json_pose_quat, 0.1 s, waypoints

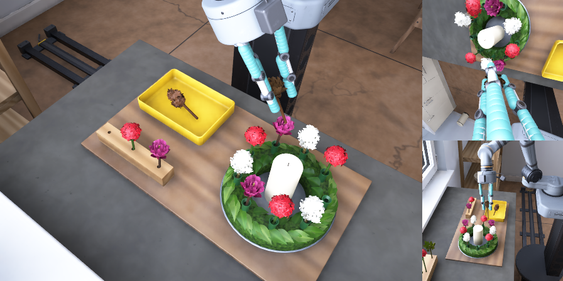R 457 268 238, -11 44 -89, 67 -63 -40, 32. Camera 868 420 681, -48 -34 -81, -59 81 1
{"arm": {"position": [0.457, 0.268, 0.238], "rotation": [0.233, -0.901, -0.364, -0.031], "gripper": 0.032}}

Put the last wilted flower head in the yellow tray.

{"arm": {"position": [0.444, 0.191, 0.223], "rotation": [0.298, -0.906, -0.300, -0.034], "gripper": 0.028}}
